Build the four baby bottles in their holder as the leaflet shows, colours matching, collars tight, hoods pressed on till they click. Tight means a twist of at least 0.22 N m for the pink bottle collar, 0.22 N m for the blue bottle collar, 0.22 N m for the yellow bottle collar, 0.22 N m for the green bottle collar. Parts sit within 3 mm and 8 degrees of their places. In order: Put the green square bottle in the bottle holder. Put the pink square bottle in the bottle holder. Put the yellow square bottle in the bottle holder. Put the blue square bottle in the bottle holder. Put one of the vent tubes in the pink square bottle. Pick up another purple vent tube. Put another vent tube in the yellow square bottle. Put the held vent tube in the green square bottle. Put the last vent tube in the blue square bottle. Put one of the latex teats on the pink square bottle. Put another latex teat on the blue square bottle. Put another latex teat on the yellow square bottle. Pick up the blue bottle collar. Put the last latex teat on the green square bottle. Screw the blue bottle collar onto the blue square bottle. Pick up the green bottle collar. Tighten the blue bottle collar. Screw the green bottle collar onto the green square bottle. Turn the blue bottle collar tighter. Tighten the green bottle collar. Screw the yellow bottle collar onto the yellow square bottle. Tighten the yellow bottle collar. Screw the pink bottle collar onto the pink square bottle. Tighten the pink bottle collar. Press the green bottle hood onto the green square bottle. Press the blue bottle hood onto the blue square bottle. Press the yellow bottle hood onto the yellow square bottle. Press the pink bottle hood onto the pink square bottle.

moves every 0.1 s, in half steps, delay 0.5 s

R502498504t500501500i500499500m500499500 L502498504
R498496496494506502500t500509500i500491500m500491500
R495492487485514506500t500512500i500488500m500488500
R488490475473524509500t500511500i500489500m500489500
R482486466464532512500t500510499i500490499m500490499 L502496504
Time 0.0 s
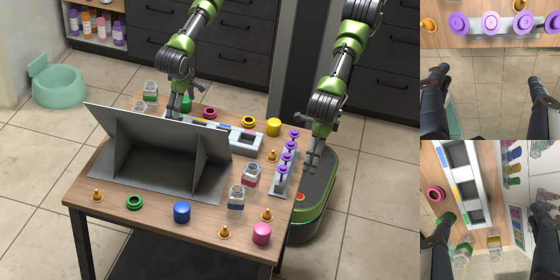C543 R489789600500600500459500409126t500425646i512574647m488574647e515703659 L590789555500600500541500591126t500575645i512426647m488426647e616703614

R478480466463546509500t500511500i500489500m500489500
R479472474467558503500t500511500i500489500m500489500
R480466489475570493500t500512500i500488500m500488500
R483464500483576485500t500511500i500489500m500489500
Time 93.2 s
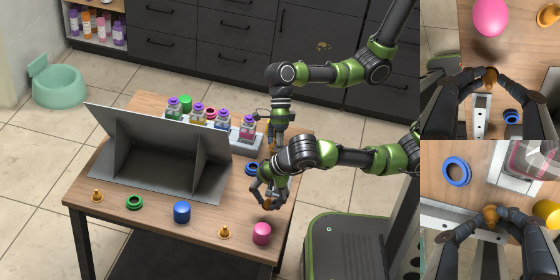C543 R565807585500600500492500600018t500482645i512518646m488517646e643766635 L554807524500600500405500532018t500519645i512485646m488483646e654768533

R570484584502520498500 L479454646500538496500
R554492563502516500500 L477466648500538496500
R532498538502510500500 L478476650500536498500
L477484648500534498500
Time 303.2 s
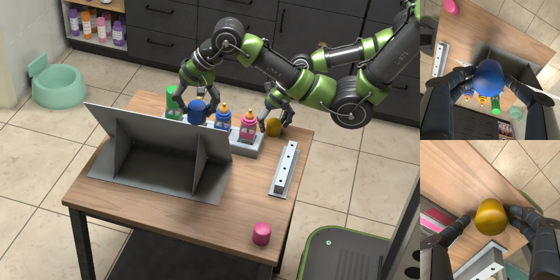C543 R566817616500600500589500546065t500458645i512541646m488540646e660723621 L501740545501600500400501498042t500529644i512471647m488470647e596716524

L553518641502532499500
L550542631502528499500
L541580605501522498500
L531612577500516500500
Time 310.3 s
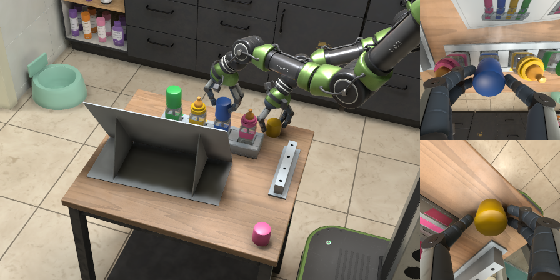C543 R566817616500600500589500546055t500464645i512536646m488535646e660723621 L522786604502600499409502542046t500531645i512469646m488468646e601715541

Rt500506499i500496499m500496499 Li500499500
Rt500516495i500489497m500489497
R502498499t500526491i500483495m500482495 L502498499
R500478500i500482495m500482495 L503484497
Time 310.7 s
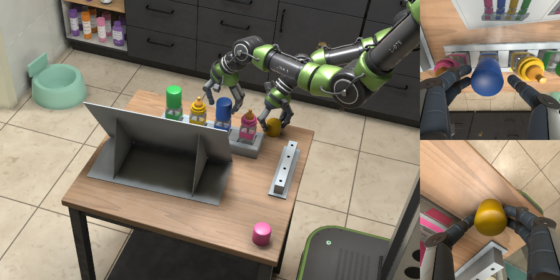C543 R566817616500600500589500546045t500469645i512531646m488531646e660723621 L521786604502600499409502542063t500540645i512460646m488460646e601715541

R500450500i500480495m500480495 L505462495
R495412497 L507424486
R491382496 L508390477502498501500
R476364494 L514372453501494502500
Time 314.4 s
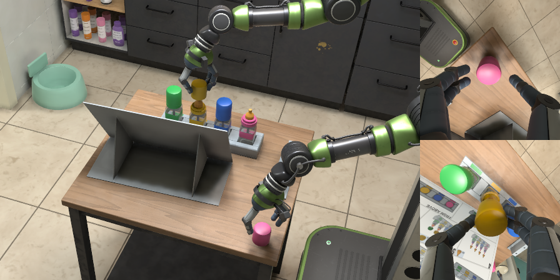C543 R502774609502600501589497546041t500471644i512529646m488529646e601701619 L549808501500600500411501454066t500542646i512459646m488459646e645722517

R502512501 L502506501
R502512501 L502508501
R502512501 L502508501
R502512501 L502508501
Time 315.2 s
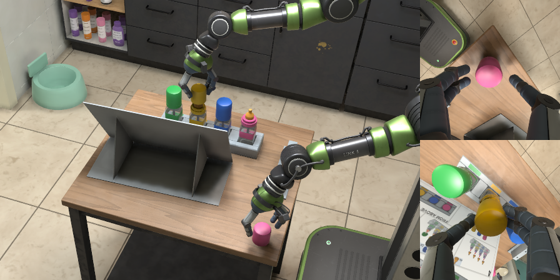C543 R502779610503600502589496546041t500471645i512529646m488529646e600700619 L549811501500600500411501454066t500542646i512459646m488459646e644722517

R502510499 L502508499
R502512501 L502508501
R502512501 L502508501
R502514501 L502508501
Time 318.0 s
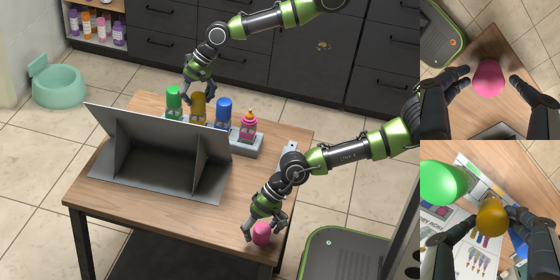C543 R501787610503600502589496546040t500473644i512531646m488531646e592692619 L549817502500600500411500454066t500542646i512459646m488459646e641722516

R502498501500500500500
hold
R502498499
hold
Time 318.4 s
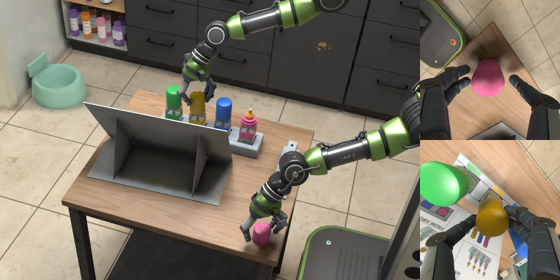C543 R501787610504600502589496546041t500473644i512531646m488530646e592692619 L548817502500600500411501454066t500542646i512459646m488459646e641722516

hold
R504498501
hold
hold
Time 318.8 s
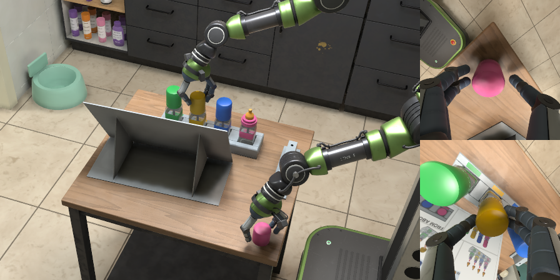C543 R501787610504600502589495546041t500473644i512530646m488530646e592692619 L549817502500600500411500454066t500542646i512459646m488459646e641722516

hold
hold
R502498501500500500500t500511497i500490498m500490498 Lt500495500i500505500m500505500
Rt500500499i500499500m500499500
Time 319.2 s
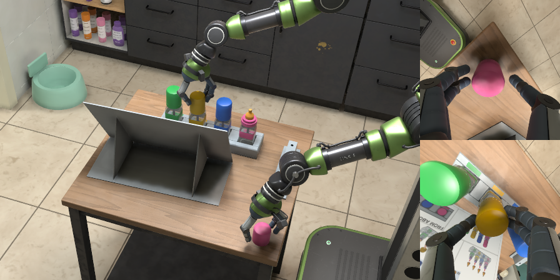C543 R501787610504600502589495546041t500473644i512530646m488530646e592692619 L549817502500600500411500454066t500542646i512459646m488459646e641722516

Rt500499500i500501500m500501500 Lt500495500i500505500m500505500
Rt500498500i500503500m500503500 Lt500495500i500505500m500505500
Rt500497500i500504500m500504500 Lt500495500i500505500m500505500
Rt500492501i500507500m500507500 Lt500495500i500505500m500505500
Rt500491501m500507500 Lt500495500i500505500m500505500
Rt500493501i500504500m500505500 Lt500494500i500504500m500505500
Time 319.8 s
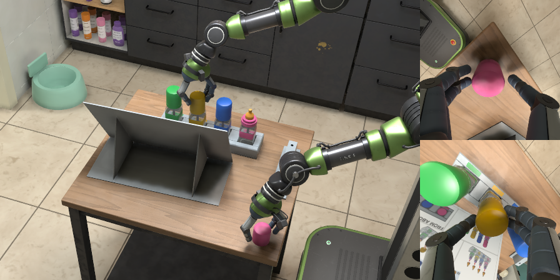C543 R501786610505600502589495546042t500472644i512531646m488531646e592692619 L549817502500600500411500454060t500538646i512462646m488462646e641722516

Rm500502500 Lt500498500i500505500m500501500
Lt500495499i500502500m500503500
Rm500499500 Lt500486496i500509498m500511498
Lt500477492i500516496m500518495
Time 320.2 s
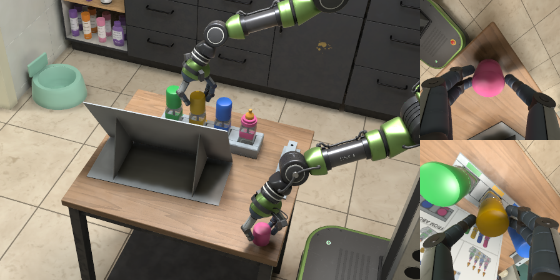C543 R500787610504600502589495546051t500467644i512535646m488535646e592692619 L548817502500600500411501454049t500533646i512467646m488468647e641722516

R506486500499500502500 L502482501t500475491i500519495m500520494
R511468501 L503452503i500520494m500521494
R519440503 L501416512i500521494
R531408508 L500386525500498500500
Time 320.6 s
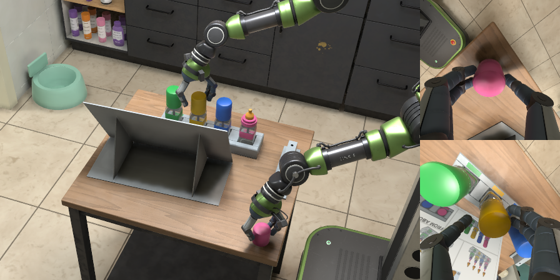C543 R501787610504600502589495546061t500461645i512539646m488540646e592692619 L548817502500600500411500454044t500530646i512470647m488469647e641722516

R555402518501502502500 L500372546500500500500
R591426531 L498372571500504500500
R625460541500506500500 L497384596499508498500
R643484546500506500500 L495400619501514498500
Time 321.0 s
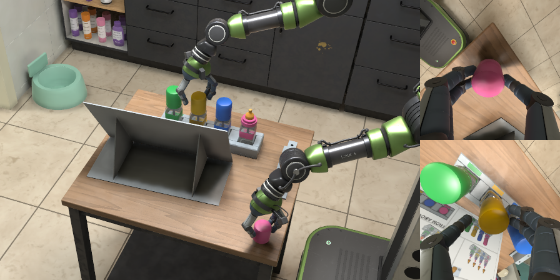C543 R501784610503600502589496546061t500461645i512539646m488539646e595695619 L548812502500600500411500454041t500528645i512470646m488470647e643722517

R647494547498508501500 L495418634501516498500
R647500547498508501500 L493434643501518498500
R647502547498510501500 L491446650501518498500
R649502547499510498500 L490458654501516498500
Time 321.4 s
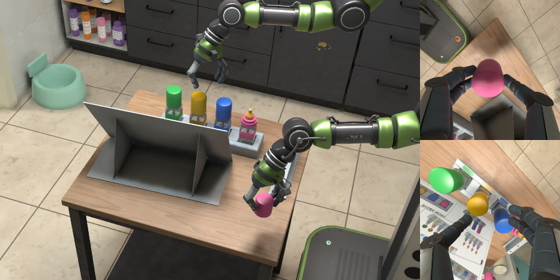C543 R511769613502600502589498545061t500461645i512539646m488539646e610707620 L548791510500600500411500455041t500528645i512470646m488470647e649721515

R647506547500512500500 L490466656502514499500
R646516548500512500500 L491474658504512499500
R629538542500512500500 L491480660503512497500
R602570531500510500500 L491486660501510498500
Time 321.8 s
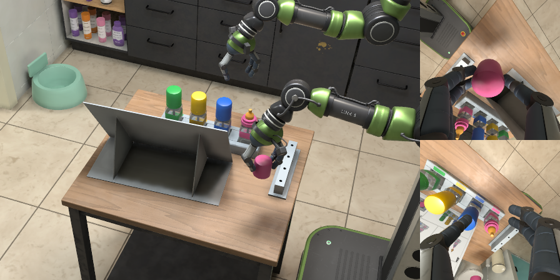C543 R536768621501600501591499541061t500461645i512539646m488539646e635719622 L547777533501600500407501464041t500528645i512470646m488470647e645722510

R565590520 L490490656501510498500
R534590510 L491496650502508499500
R513570503 L492504631502508499500
L495518597
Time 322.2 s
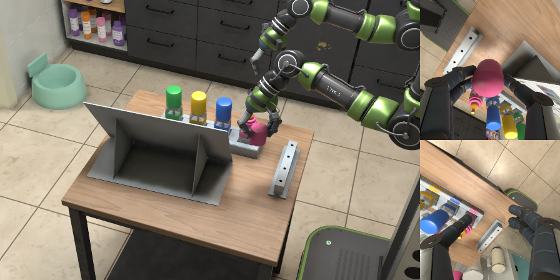C543 R561770629500600500594500534061t500461645i512539646m488539646e660723621 L545772560501600500404501472041t500528645i512470646m488470647e633723513

R504514499 L499524558
L503518526
hold
hold
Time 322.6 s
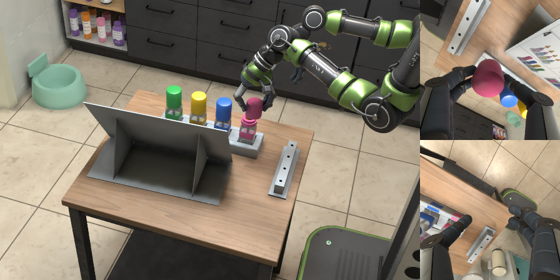C543 R572784633500600500595500531061t500461645i512539646m488539646e672723618 L543771587502600500403502477041t500528645i512470646m488470647e619722526

hold
R499500498
hold
hold
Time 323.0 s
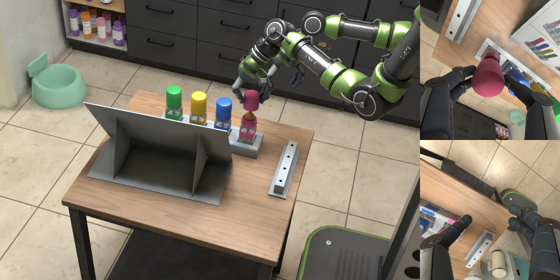C543 R572787633500600500595500531061t500461645i512539646m488539646e673722618 L542774597502600500402502479041t500528645i512470646m488470647e614720534

R499500496
hold
hold
L501500498
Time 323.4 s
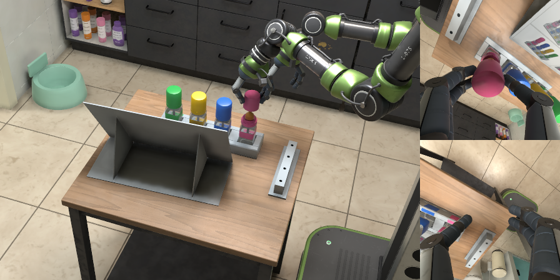C543 R572787633500600500595500531061t500461645i512539646m488539646e673722618 L542774597502600501402502479041t500528645i512470646m488470647e614720534

hold
hold
hold
L501502498502500499500
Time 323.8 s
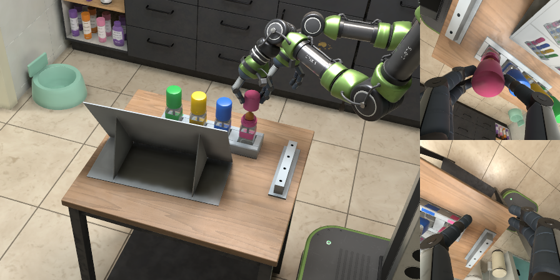C543 R572787633500600500595500531061t500461645i512539646m488539646e672723618 L543774597502600501402502479041t500528645i512470646m488470647e614720534

L503508495m500522493
L503512495
L501512496502500499500
L501512496
L501512496502500501500
L501514496502500501500
L501514498
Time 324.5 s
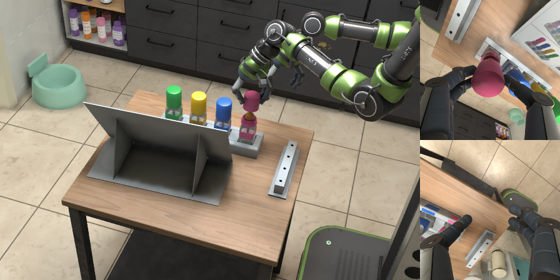C543 R572787633500600500595500531061t500461645i512539646m488539646e672723619 L542775597503600501402503479041t500528645i512470646m488470647e614720534

L502512499
L502512499
L502512499
L502514499
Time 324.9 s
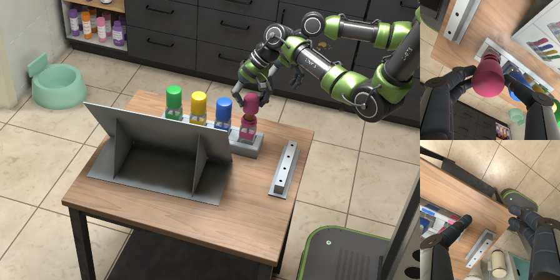C543 R572787633500600500595500531061t500461645i512539646m488539646e672723619 L542777596503600502402503479041t500528645i512470646m488470646e614720533

L501512498
L501512498
L501512498
L502514499
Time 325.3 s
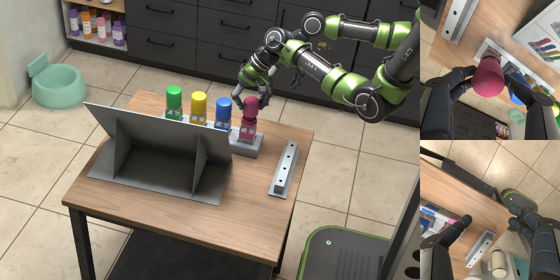C543 R572787633500600500595500531061t500461645i512539646m488539646e672723619 L542780596502600503402503479041t500528645i512470646m488470646e615720533

L502514499
L502512499
L501512498t500478493
L501512498
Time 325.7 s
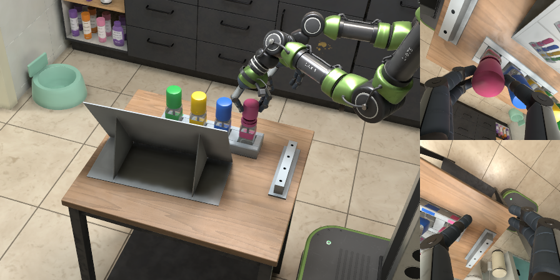C543 R572787633500600500595500531061t500461645i512539646m488539646e672723619 L542782596502600503402503479041t500528645i512470646m488470646e615720533

L501514498
L502514499
L502514499
L503516497
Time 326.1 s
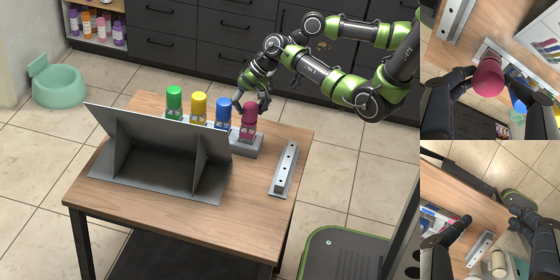C543 R572787633500600500595500531061t500461645i512539646m488539646e672723619 L542785596502600503402503479041t500528645i512470646m488470646e614720533

L503516495
hold
L503514495
hold
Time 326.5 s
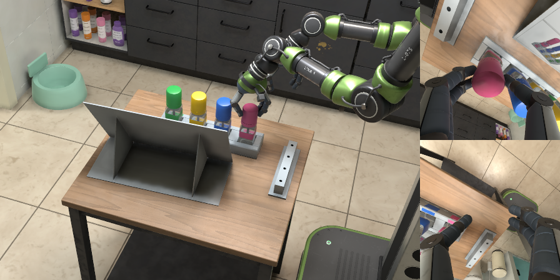C543 R572787633500600500595500531061t500461645i512539646m488539646e672723619 L542787596502600503402503479041t500528645i512471646m488470646e614720533

hold
L499500498500500500500
hold
hold
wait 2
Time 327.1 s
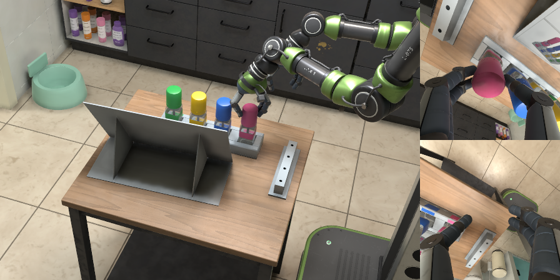C543 R572787633500600500595500531061t500461645i512539646m488539646e672723619 L542787597502600503402503479041t500528645i512471646m488471646e614720534

hold
L501498498
hold
hold
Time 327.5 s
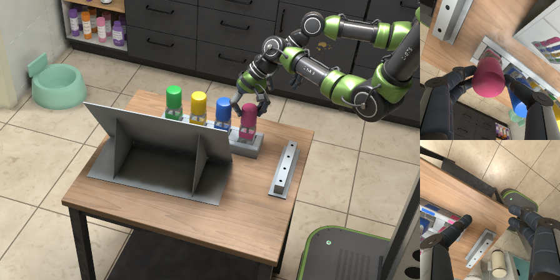C543 R572787633500600500595500531061t500461645i512539646m488539646e672723619 L542787597502600503402503479041t500528645i512471646m488471646e614720534

hold
L503508497500502500500t500485496i500513497m500514497
L505516497t500496499i500503499m500503499
L507516494t500501500i500499500m500499500
L505514495499498498500t500502500i500498500m500498500
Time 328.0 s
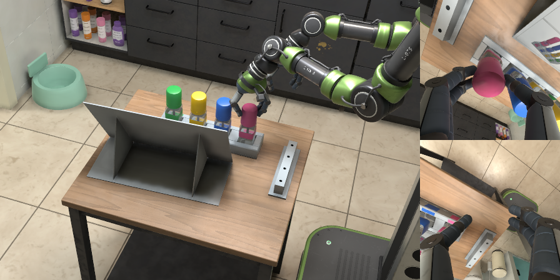C543 R572787633500600500595500531061t500461645i512539646m488539646e672723619 L542787597502600503402503479041t500529645i512471646m488471646e614720534

Lt500504500i500497500m500497500
L499498498t500506500i500495500m500495500
L502472499t500509500i500492500m500491500
L505440497i500494501m500494501
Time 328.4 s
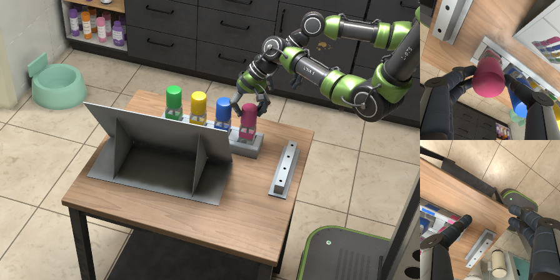C543 R572787633500600500595500531061t500461645i512539646m488539646e672722619 L542787597502600503402503479042t500529645i512470646m488470646e614720534

L511404493501500502500
L519378485
L537372469499500502500m500501500
L559384449496502501500
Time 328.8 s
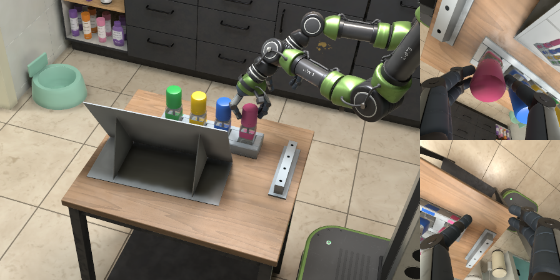C543 R572787633500600500595500531061t500461645i512539646m488539646e672723619 L542789596503600503402504478050t500533645i512467646m488466646e614720534

L582414426496502501500t500500501
L598444411496502501500
L607472407496500501500
L604488410496500501500
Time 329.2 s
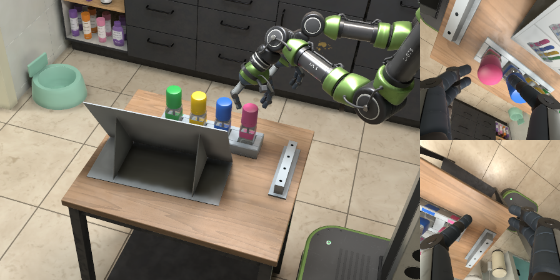C543 R572787633500600500595500531061t500461645i512539646m488539646e672723619 L543775595502600503402503479063t500540645i512461647m488460647e616721532

L587496423
L565500441498502499500
L539500467
L519500485
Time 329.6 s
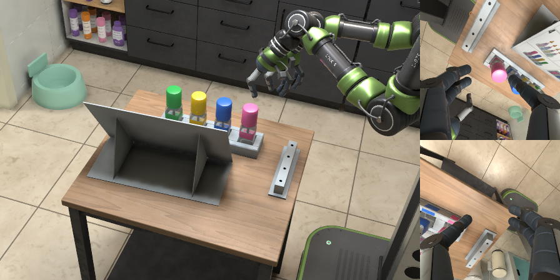C543 R572787633500600500595500531061t500461645i512539646m488539646e672723619 L555758585501600502402501479063t500540646i512461647m488461647e625723522

hold
hold
R502498499
hold
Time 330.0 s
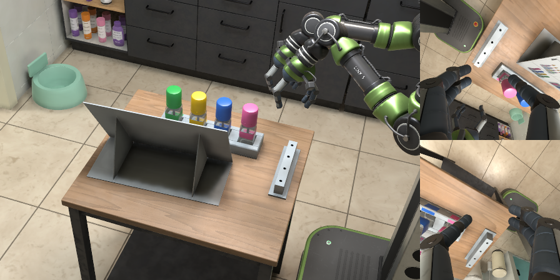C543 R572787633500600500595500531061t500461645i512539646m488539646e672723619 L571757571500600501402500480063t500540646i512461647m488461647e636722506

hold
hold
L504500499
hold
